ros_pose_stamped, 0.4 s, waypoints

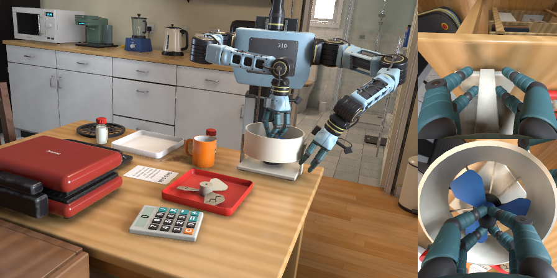R 457 45 132, 0 0 -100, 82 57 0, 0, tips 19 -7 129, 19 7 130, -19 8 130, -19 -7 131. L 482 165 51, -9 -43 -90, 98 -20 0, 45, tips 18 31 131, 19 -31 131, -19 -22 131, -19 21 130. Base. Camera 1736 30 498, -94 -15 -30, -18 98 6
right_pose: {position: {x: 0.4570, y: 0.0447, z: 0.1324}, orientation: {x: 0.463, y: 0.886, z: -0.001, w: 0.001}}
right_gripper: {position: 0.0000}
right_thumb: {thumb_x: 0.0193, thumb_y: -0.0066, thumb_z: 0.1293}
right_index: {index_x: 0.0186, index_y: 0.0069, index_z: 0.1298}
right_middle: {middle_x: -0.0186, middle_y: 0.0080, middle_z: 0.1303}
right_ring: {ring_x: -0.0186, ring_y: -0.0071, ring_z: 0.1307}
left_pose: {position: {x: 0.4823, y: 0.1652, z: 0.0508}, orientation: {x: 0.755, y: 0.615, z: -0.175, w: 0.142}}
left_gripper: {position: 0.0452}
left_thumb: {thumb_x: 0.0184, thumb_y: 0.0305, thumb_z: 0.1311}
left_index: {index_x: 0.0186, index_y: -0.0309, index_z: 0.1312}
left_middle: {middle_x: -0.0186, middle_y: -0.0216, middle_z: 0.1306}
left_ring: {ring_x: -0.0186, ring_y: 0.0209, ring_z: 0.1303}
base: {forward: 0.0000, left: 0.0000, turn_left: 0.000}

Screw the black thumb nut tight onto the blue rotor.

right_pose: {position: {x: 0.4567, y: 0.0442, z: 0.1334}, orientation: {x: 0.866, y: 0.500, z: -0.002, w: 0.002}}
right_thumb: {thumb_x: 0.0184, thumb_y: 0.0004, thumb_z: 0.1262}
right_index: {index_x: 0.0186, index_y: -0.0060, index_z: 0.1231}
right_middle: {middle_x: -0.0186, middle_y: -0.0061, middle_z: 0.1235}
right_ring: {ring_x: -0.0186, ring_y: 0.0080, ring_z: 0.1229}
left_pose: {position: {x: 0.4820, y: 0.1650, z: 0.0512}, orientation: {x: 0.755, y: 0.615, z: -0.175, w: 0.142}}
left_gripper: {position: 0.0449}
left_thumb: {thumb_x: 0.0183, thumb_y: 0.0310, thumb_z: 0.1313}
left_index: {index_x: 0.0186, index_y: -0.0311, index_z: 0.1312}
left_middle: {middle_x: -0.0186, middle_y: -0.0007, middle_z: 0.1226}
left_ring: {ring_x: -0.0186, ring_y: 0.0003, ring_z: 0.1224}
